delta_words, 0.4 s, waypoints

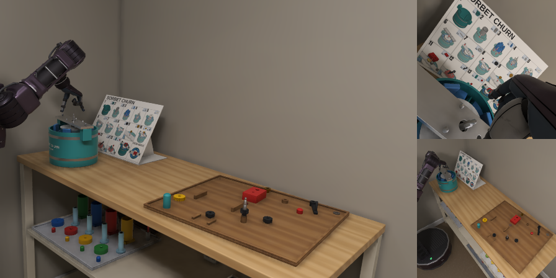R -578 308 1749, 0 100 -3, 74 2 67, 60, tips 13 -10 103, 13 87 105, 5 37 62, -8 34 55, -18 33 50. Base. Camera 547, 2 22 97, 100 -7 0

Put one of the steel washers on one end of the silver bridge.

R up 1 near 2 tipaway 0 close 1t500500499i501502499m500500500r500500500l500500500 B482459519
